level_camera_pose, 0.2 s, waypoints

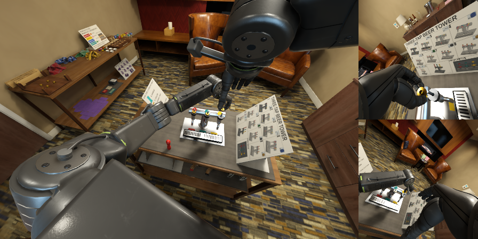R 126 205 258, 0 100 0, 49 0 87, 81, tips 13 -10 103, 18 89 104, 3 90 105, -11 90 102, -24 88 86. L 249 488 486, 0 100 -1, -92 -1 -38, 16, tips 11 -23 105, 20 -51 105, 5 -52 105, -9 -36 47, -18 -35 43. Base. Camera 775, 0 77 64, 100 0 0
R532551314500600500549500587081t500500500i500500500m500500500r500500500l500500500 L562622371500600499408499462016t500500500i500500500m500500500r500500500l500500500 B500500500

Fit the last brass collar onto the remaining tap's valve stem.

R531551314500600500549500587081 L565626372501600500407501462001t503490497i499505498m500504498l501501500
